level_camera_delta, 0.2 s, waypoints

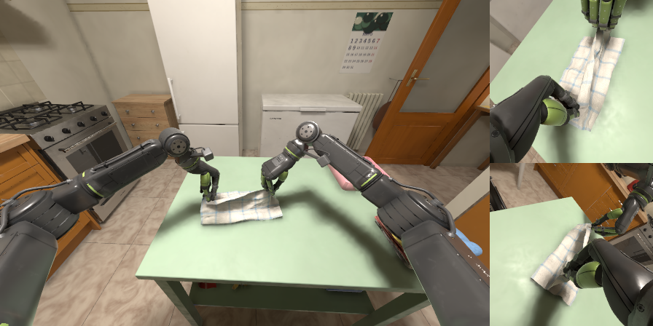R 97 411 405, 0 100 1, -95 0 -30, 0, tips 14 45 123, 22 49 125, 4 50 127, -13 47 122, -28 49 109. L -117 418 383, 1 92 -38, -53 -32 -78, 0, tips 15 -39 125, 22 -51 126, 7 -50 126, -13 -47 122, -28 -49 109. Base. Camera 1309, 0 58 81, 100 0 0

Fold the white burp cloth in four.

R497510517500500500500t507536478i497477488m502485491r500500500l500501500 L497509515496498501501t505457474i497525487m498512493r500500500l501500500 B500500500
